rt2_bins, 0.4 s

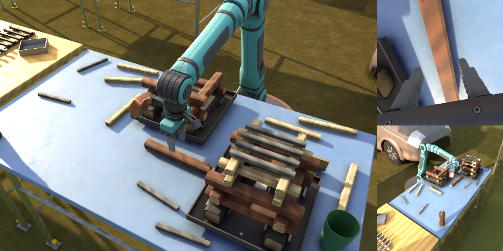R 762 -85 85, -1 0 -100, 99 -10 -1, 53. Base. Camera 1428 260 849, -67 -30 -68, -41 91 -1

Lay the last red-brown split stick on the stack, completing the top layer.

0 128 128 122 128 128 128 133 128 128 128
